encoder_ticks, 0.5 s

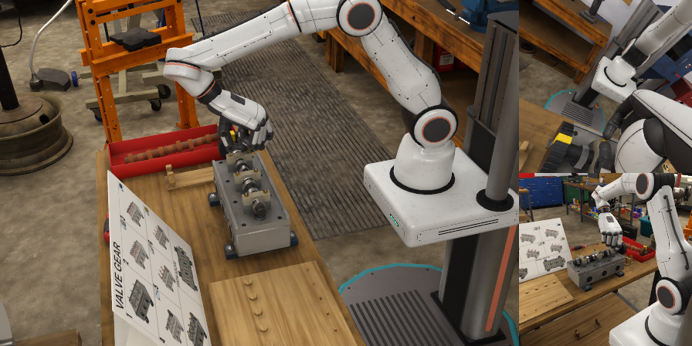R joints 10 27 83 -48 135 132, 517 -91 153, 1 1 -100, -98 22 -1, 0, tips 24 54 154, 26 82 157, 9 64 89, -14 61 80, -31 59 72. Torso joints 472. Base. Camera 758 1172 958, -17 -81 -56, -97 24 -5
2161,2359,2988,1497,3589,3548,0,24,54,154,26,82,157,9,64,89,-14,61,80,-31,59,72,472,0,0,2048

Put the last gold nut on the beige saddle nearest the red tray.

2023,2236,3168,1334,3337,3210,2,24,51,154,25,85,157,9,63,98,-14,56,87,-31,56,78,472,0,0,2048
